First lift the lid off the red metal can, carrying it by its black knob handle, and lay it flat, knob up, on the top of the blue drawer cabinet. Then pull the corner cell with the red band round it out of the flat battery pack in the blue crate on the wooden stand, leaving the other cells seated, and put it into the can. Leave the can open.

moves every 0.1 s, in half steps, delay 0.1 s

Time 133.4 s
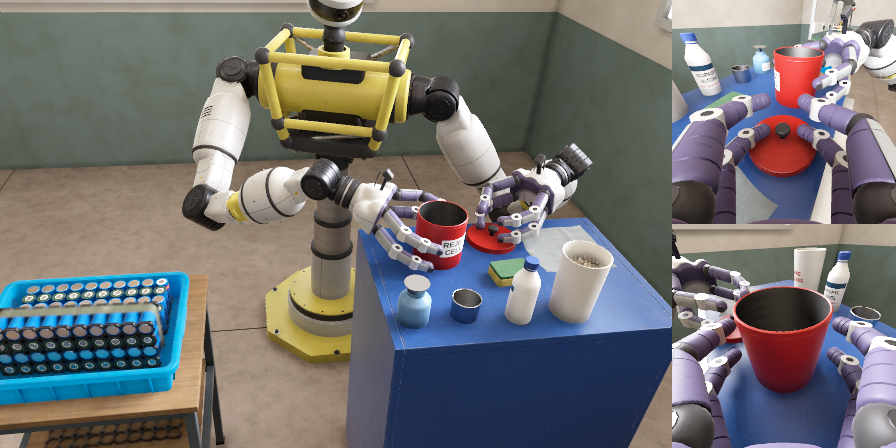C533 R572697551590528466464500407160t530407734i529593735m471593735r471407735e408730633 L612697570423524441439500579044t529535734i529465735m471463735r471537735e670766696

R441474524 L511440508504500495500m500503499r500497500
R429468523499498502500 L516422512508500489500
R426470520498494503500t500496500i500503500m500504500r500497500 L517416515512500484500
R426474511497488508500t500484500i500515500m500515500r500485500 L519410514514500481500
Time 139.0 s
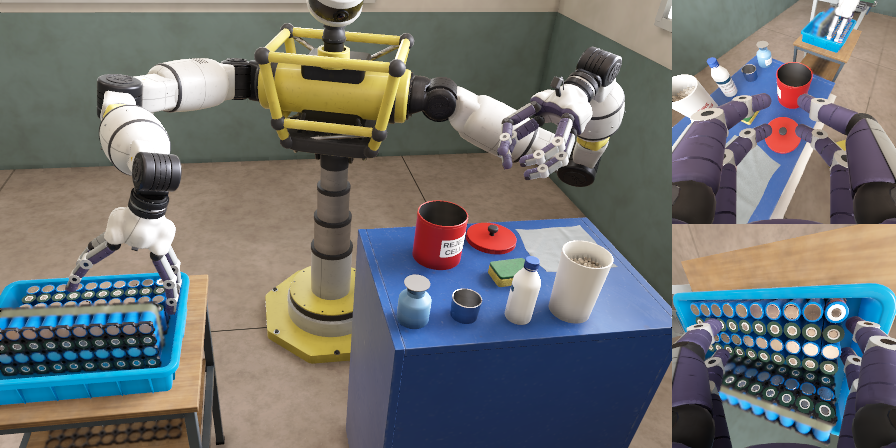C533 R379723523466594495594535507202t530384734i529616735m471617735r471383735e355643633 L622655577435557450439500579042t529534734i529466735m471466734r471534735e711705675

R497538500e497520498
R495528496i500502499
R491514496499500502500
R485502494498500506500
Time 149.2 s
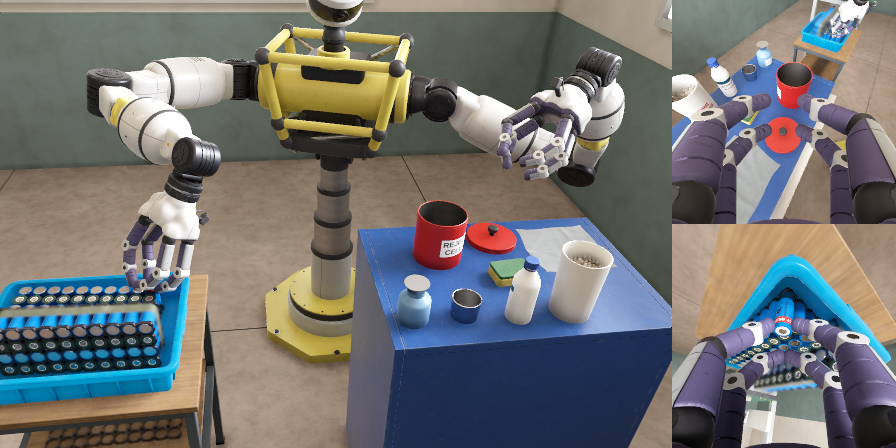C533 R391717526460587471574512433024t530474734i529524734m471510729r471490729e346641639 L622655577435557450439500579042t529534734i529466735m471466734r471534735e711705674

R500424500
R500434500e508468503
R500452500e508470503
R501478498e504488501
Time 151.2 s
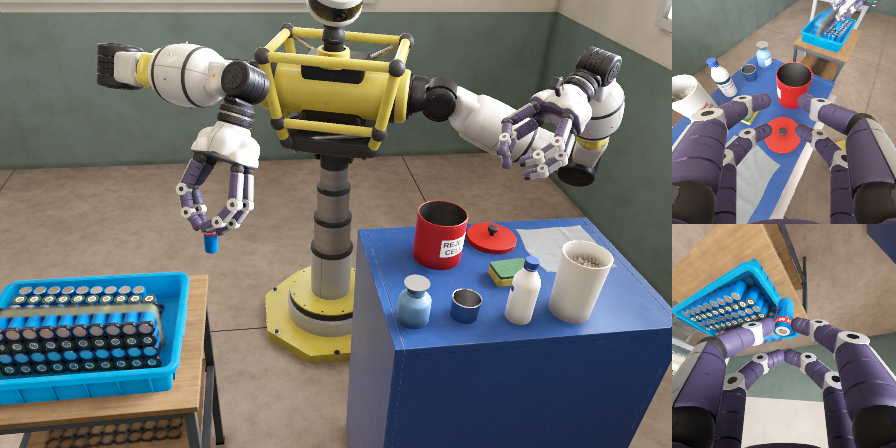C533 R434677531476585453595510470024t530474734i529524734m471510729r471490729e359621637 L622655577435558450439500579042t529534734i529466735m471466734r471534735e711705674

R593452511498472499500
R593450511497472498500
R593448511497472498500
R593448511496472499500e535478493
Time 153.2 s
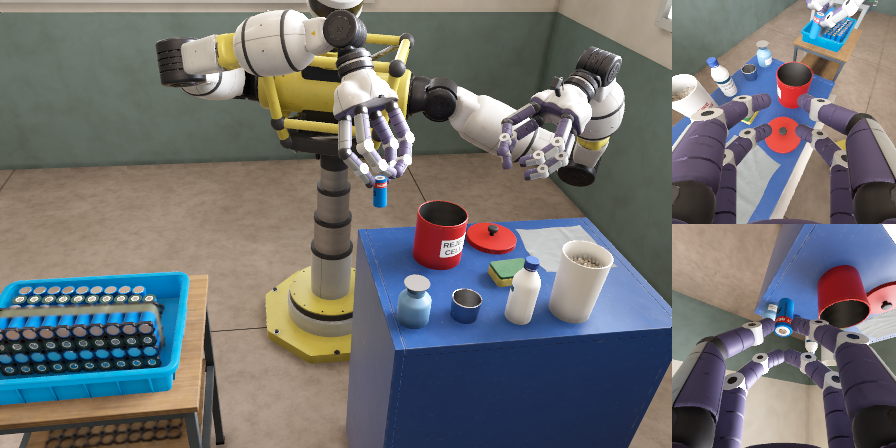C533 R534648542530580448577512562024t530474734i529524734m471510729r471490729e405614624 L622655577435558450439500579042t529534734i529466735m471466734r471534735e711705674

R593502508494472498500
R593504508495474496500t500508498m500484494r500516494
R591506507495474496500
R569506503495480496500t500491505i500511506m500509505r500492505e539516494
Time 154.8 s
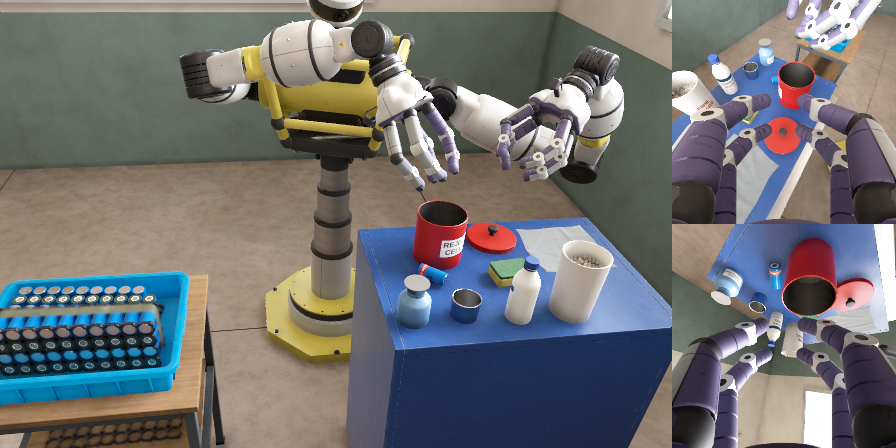C533 R562649546546577455554515582052t530460735i529538735m471538735r471462735e419620621 L621655575438560450436497576042t529534734i529466735m471466734r471534735e712702674

R405508512496498495500e388518505 L465498463520472497500
R398508515496498495500 L463500459522470496500
R394506517497498493500 L463500459521468495500
R395508515499498494500 L463500459521468495500
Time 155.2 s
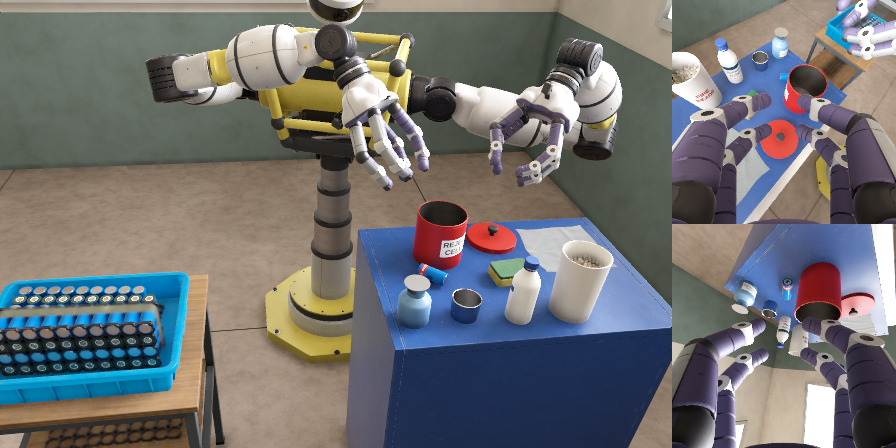C533 R545650548549573452555517582060t530457735i529542735m471543735r471458735e397624622 L615656568448568448423489563042t529534734i529466735m471466734r471534735e716681673

R399508513498498496500e395526525 L466500458520470497500
R401508515498500496500 L464500457520470497500
R399506516498500496500 L463500459518470496500
R401508515498500496500 L463498459518470496500
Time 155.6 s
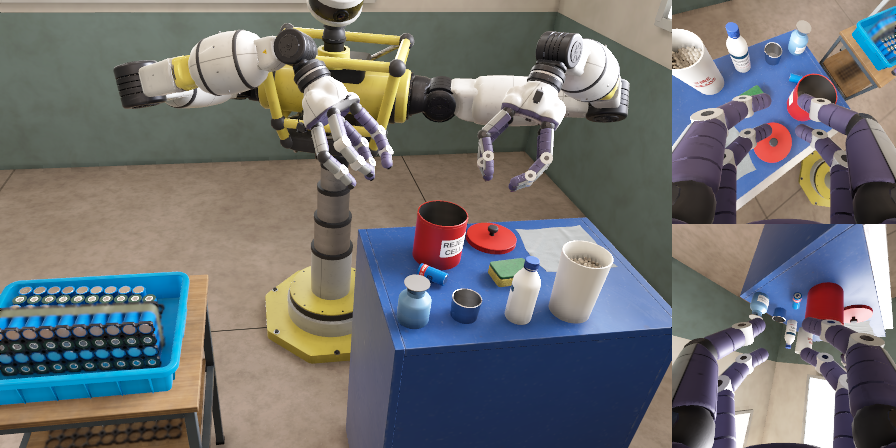C533 R522651552553568449556518581060t530457735i529542735m471543735r471458735e373630627 L607657558463579451410482540042t529534734i529466735m471466734r471534735e716649672

R406508514498498496500 L462500457520470497500e451358469
R420506511500498497500 L464500454520470497500e438364460
R438506507500500497500 L462502453521470495500e427370454
R460504503 L462498453521470495500
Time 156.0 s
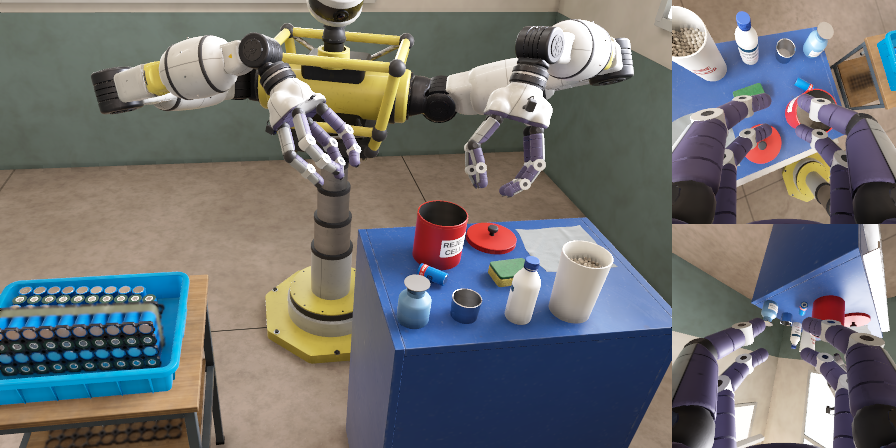C533 R503652554555564447556518581060t530457735i529542735m471543735r471458735e354638635 L600657549475587457403481516042t529534734i529466735m471466734r471534735e706617665

R482502504 L464500454521470495500
R496500499 L464500454520470497500
L466502455520470497500
L464502454520470497500
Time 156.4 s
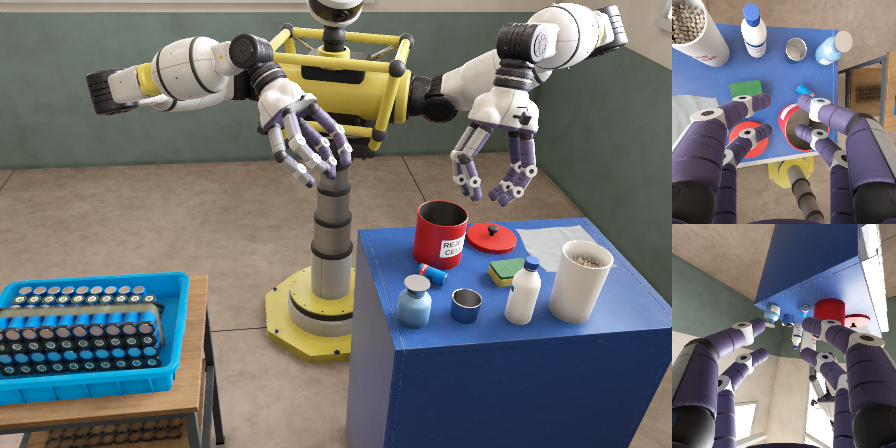C533 R500652555556564447557518581060t530457735i529542735m471543735r471458735e349640637 L593658540486594469402483491042t529534734i529466735m471466734r471534735e687594654

L462508453518470496500
L462514453518472496500
L462524453518474496500e418484429
R500500500 L464534451515476496500e437516417
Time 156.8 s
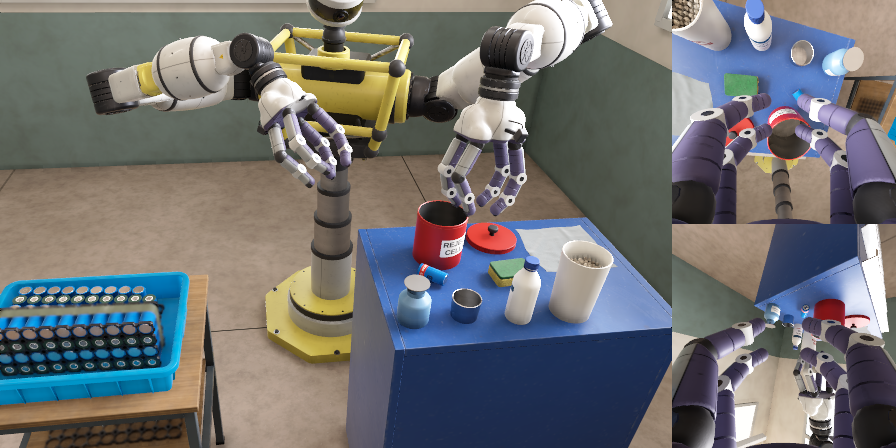C533 R500652555555565447557517581060t530457735i529542735m471543735r471458735e350639637 L586660531494598482406489468042t529534734i529466735m471466734r471534735e667582640

L466544451515476496500e449540414
L465546453514476498500e452552413
L467544457514480498500e453550424
L473538463511482498500e452534440
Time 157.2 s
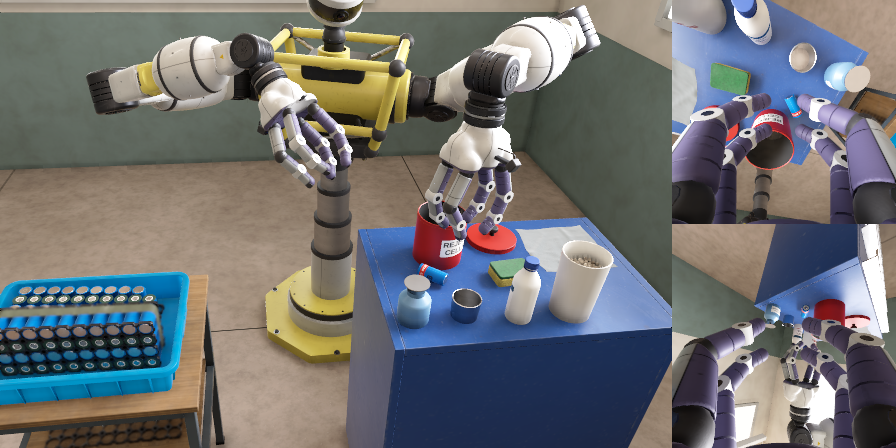C533 R500652555555565447557518580060t530457735i529542735m471543735r471458735e350639637 L578669521498600495413496451042t529534734i529466735m471466734r471534735e653588621

L480528473507486497500
L486518482503492500500
L493508490500496500500
L500502497
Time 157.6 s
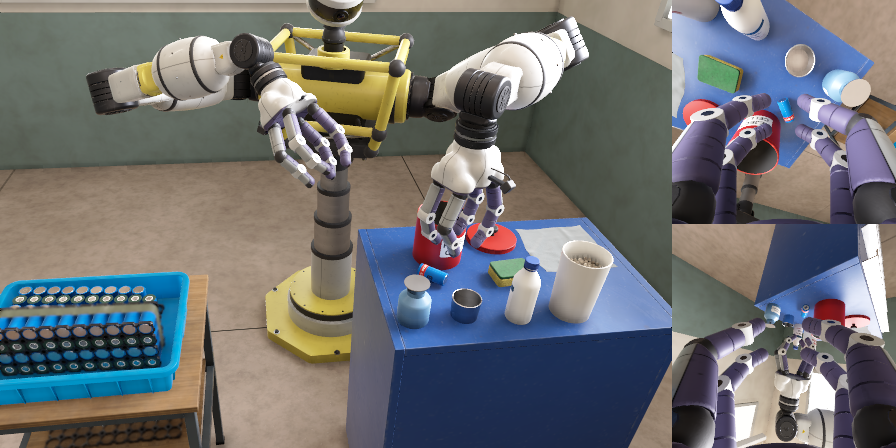C533 R500652555555564447557518581060t530457735i529542735m471543735r471458735e350639637 L574674516500600501418500443042t529534734i529466735m471466734r471534735e644593611

hold
hold
L500512500
L501530498
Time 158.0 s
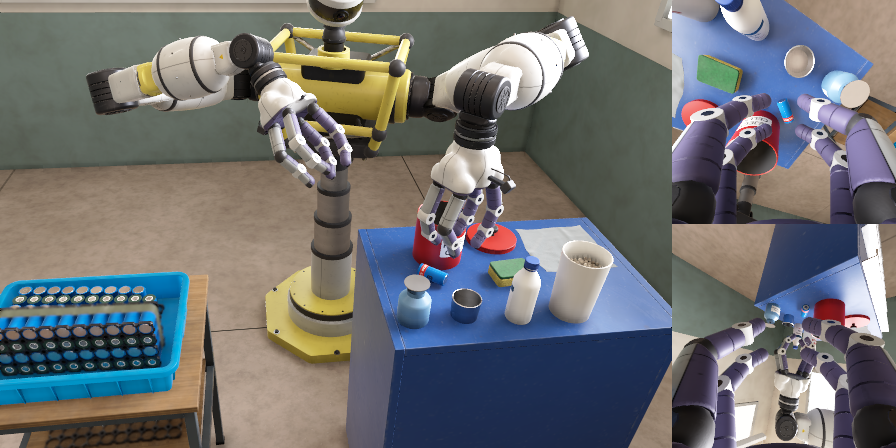C533 R500652555555564447557518581060t530457735i529542735m471543735r471458735e350639637 L574674516500600500418500443042t529534734i529466735m471466734r471534735e644593611

L501550498
L501558498
L502566501e514524491
L502566501e515526489
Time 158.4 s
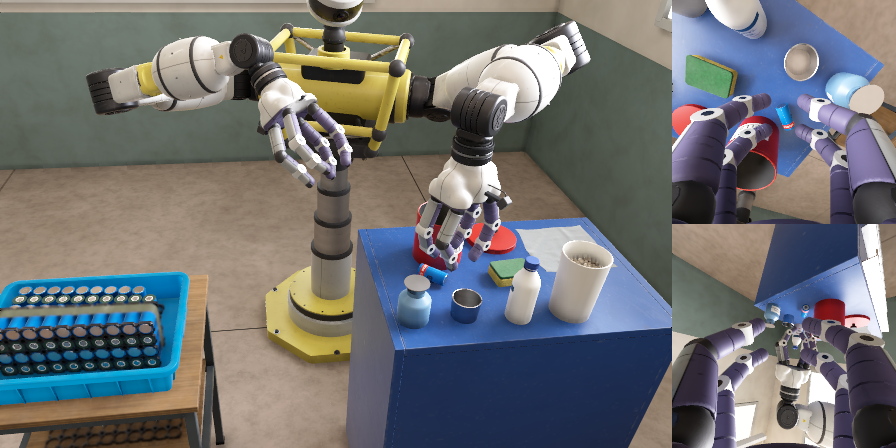C533 R500652555555564447557517581060t530457735i529542735m471543735r471458735e350639637 L574685516500600500418500443042t529534734i529466735m471466734r471534735e645595610

L502566501
L500560500
L500550500
L501540498
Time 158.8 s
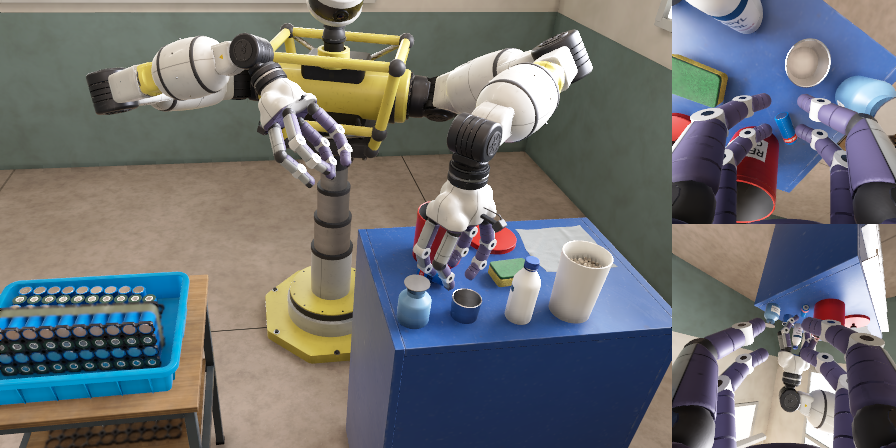C533 R500652555555564447557518581060t530457735i529542735m471543735r471458735e350639637 L575698516500600501418501443042t529534734i529466735m471466734r471534735e647600608

L500530500
L500524500
L500516500
L502510501
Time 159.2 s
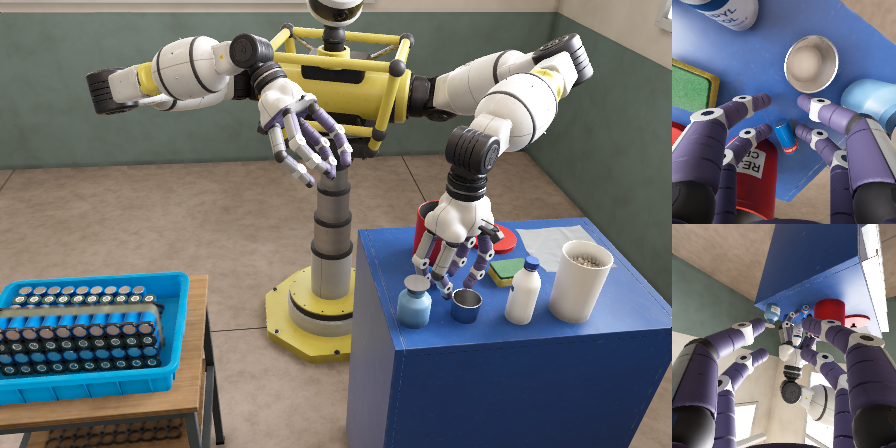C533 R500652555555564447557518581060t530457735i529542735m471543735r471458735e350639637 L575704516500600500418500443042t529534734i529466735m471466734r471534735e647602607

hold
L500500500
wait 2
L496502502i500502500r500499500
L495502504t500496499i500508498m500507498r500493498
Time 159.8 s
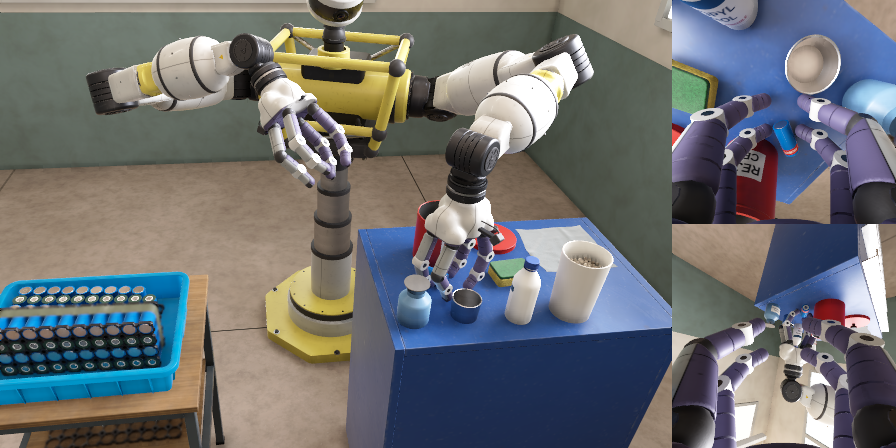C533 R500652555555564447557518581060t530457735i529542735m471543735r471458735e350639637 L575705516500600500418500443042t529534734i529466735m471466734r471534735e648602607

Lt500496500i500505500m500504500r500495500
Lt500489500i500512500m500511500r500489500
Lt500490501m500499501r500502501
Lt500491500i500505500m500497500r500503500
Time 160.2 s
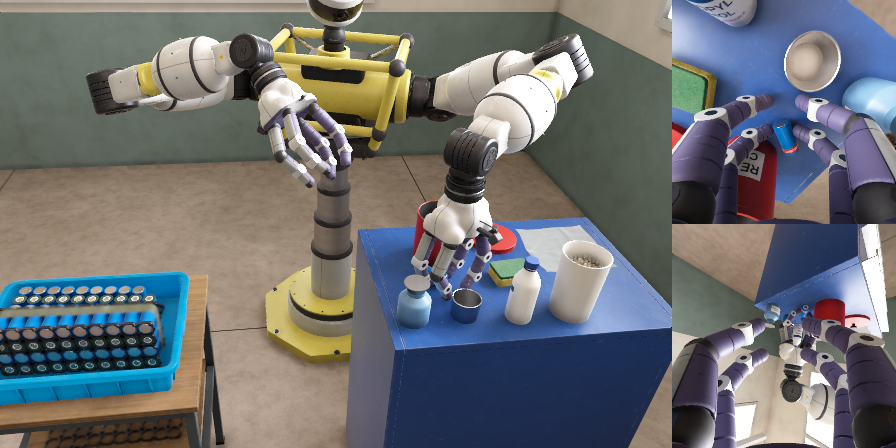C533 R500652555555564447557518581060t530457735i529542735m471543735r471458735e350639637 L574705517500600500418500443030t529529734i529473735m471471734r471529734e647602607

Li500503500
Lt500493497i500513495m500516495r500483495
Lt500484493i500527488m500532489r500468489
Lt500501501i500499501m500498501r500502501
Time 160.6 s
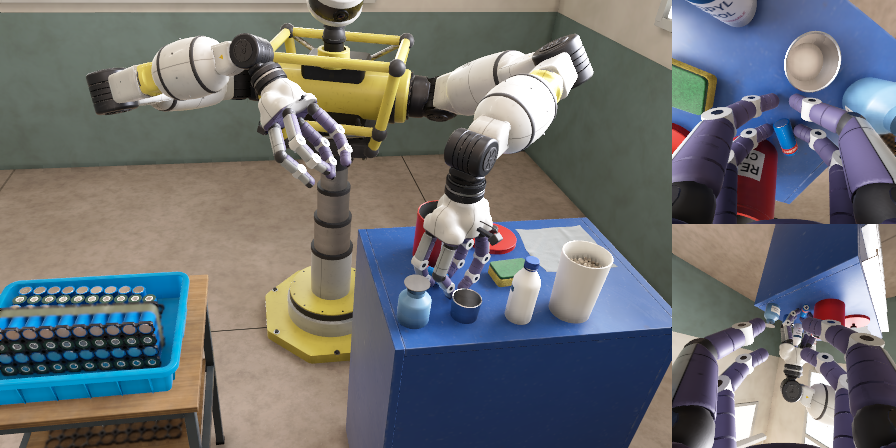C533 R500652555555564447557518581060t530457735i529542735m471543735r471458735e350639637 L574705517500600500418500443012t529519734i529482734m471471734r471529734e647602607

Lt500497499i500504499m500511496r500489496
Lt500501501i500497502m500505498r500495498
Lt500491496i500513494m500518493r500481493
Lt500484492i500523488m500531487r500469487
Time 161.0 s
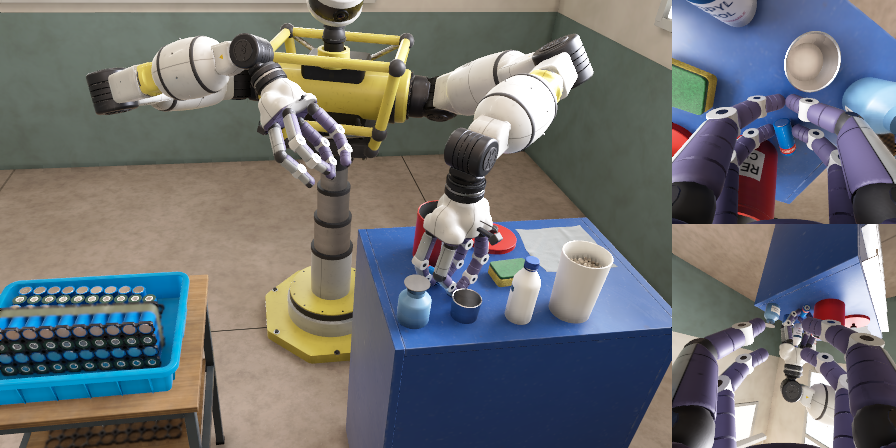C533 R500652555555564447557517581060t530457735i529542735m471543735r471458735e350639637 L574705517500600500418500443000t529514732i529490731m471473733r471527734e647602607

Lt500482491i500525486m500533485r500466485
Lt500488495i500517492m500526490r500474490
Lt500495498i500508496m500518494r500482494
Lt500501500i500499500m500509497r500491497
Lt500507502i500491503m500501500r500499500
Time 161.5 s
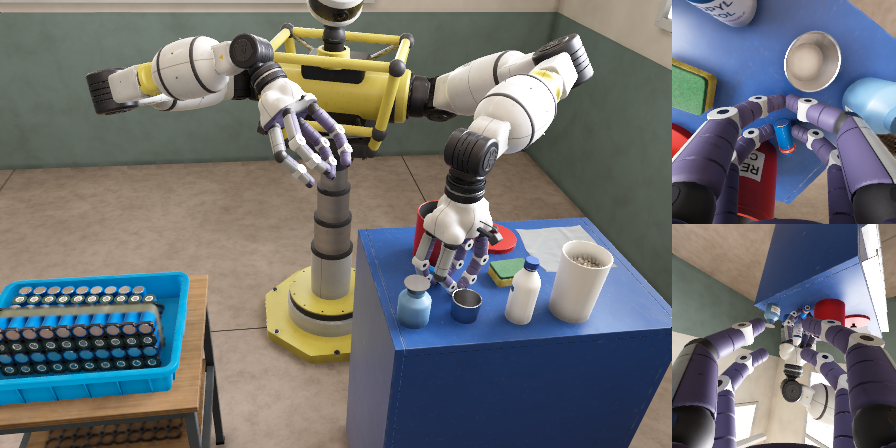C533 R500652555555564447557518581060t530457735i529542735m471543735r471458735e350639637 L574705517500600500418500443000t529512731i529492730m471473733r471526733e647602607

Lt500508502i500491503m500501500r500500499
Lt500502500i500498500m500506498r500494498
Lt500488495i500517492m500521492r500479492
Lt500477490i500531484m500535485r500465485
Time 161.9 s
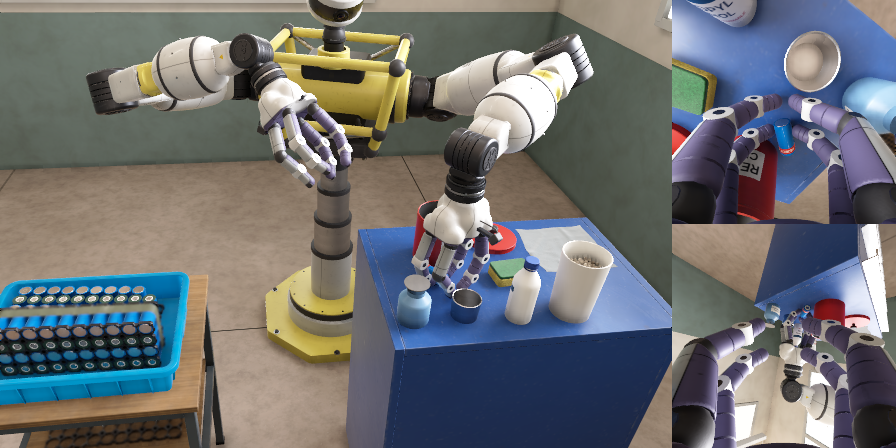C533 R500652555555564447557518581060t530457735i529542735m471543735r471458735e350639637 L574705517500600500418500443009t529519733i529484732m471472734r471527733e647602607

Lt500479490i500529485m500536484r500464484
Lt500488494i500518491m500529488r500471488
Lt500494497i500510495m500521492r500479492
Lt500500499i500502500m500513496r500487496
Lt500506502i500493503m500505499r500495499
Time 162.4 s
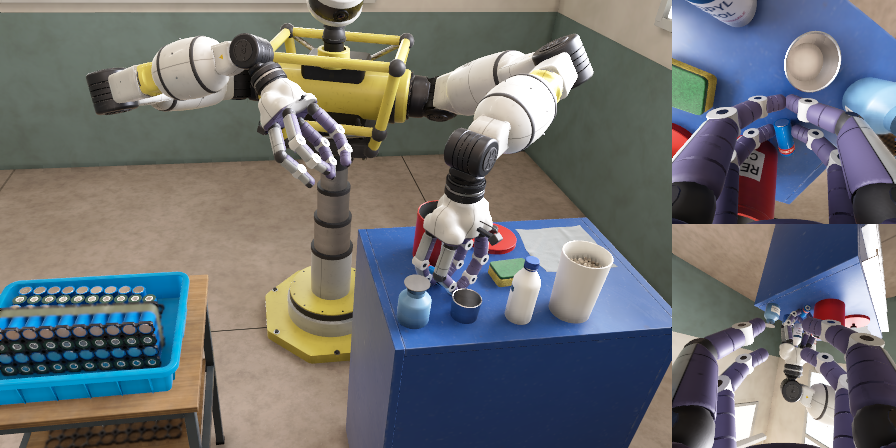C533 R500652555555564447557518581060t530457735i529542735m471543735r471458735e350639637 L574705517500600500418500443000t529513731i529492729m471473733r471525733e647602607

Lt500509502i500489504m500500501r500501500
Lm500501500
Lt500494498i500507497m500514495r500486495
Lt500480492i500526488m500529488r500471488
